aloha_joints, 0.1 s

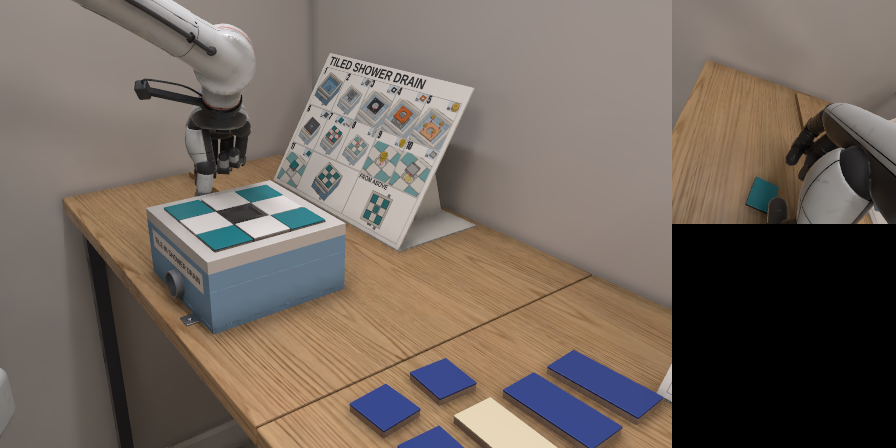R joints 42 21 100 29 56 -92, 577 -287 79, -3 10 -99, 98 18 -1, 29, tips 23 32 156, 23 102 158, 9 62 105, -14 57 94, -30 55 85. Torso joints 458. Base. Camera -471 -483 492, 91 -4 -41, -3 -100 1
[0.735, 0.360, 1.750, 0.511, 0.984, -1.613, 0.21, 0.023, 0.032, 0.156, 0.023, 0.102, 0.158, 0.009, 0.062, 0.105, -0.014, 0.057, 0.094, -0.030, 0.055, 0.085, 0.458, 0.000, 0.000, 0.000]

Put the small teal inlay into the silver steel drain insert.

[0.740, 0.423, 1.730, 0.541, 1.014, -1.734, 0.22, 0.023, 0.031, 0.156, 0.023, 0.102, 0.158, 0.009, 0.062, 0.105, -0.014, 0.057, 0.093, -0.030, 0.056, 0.084, 0.458, 0.000, 0.000, 0.000]
